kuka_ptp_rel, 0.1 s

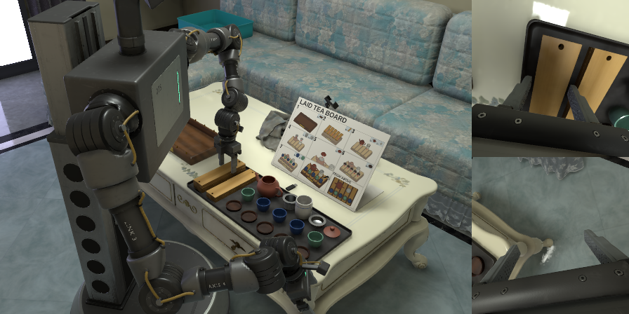R joints 19 16 -17 95 -60 -67 75, 559 -189 547, 47 14 -87, 13 -99 -9, 110. L joints 50 78 -118 122 -29 -37 -11, 184 446 499, 0 0 -100, 81 -59 0, 62. Torso joints 545. Base. Camera 522 -1008 1505, -17 82 -54, 98 21 0

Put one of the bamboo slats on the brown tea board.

R: PTP_REL {A1 0.04, A2 -0.03, A3 -0.04, A4 -0.04, A5 0.01, A6 -0.06, A7 0.00}
L: PTP_REL {A1 -0.12, A2 -0.09, A3 -0.03, A4 -0.10, A5 0.17, A6 0.02, A7 -0.06}
L: GRIP(45.3)
